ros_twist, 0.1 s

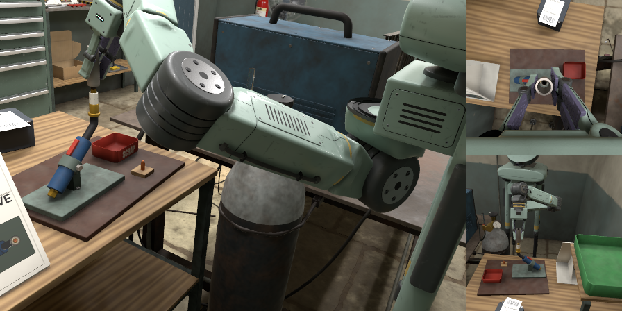R 787 99 272, 43 8 -90, 18 -98 0, 24. Camera 126 675 502, 43 -80 -42, -84 -52 12

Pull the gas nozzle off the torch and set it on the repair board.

twist: {linear: {x: -0.012, y: -0.002, z: 0.074}, angular: {x: 0.00, y: 0.00, z: 0.00}}
gripper: {position: 0.000}
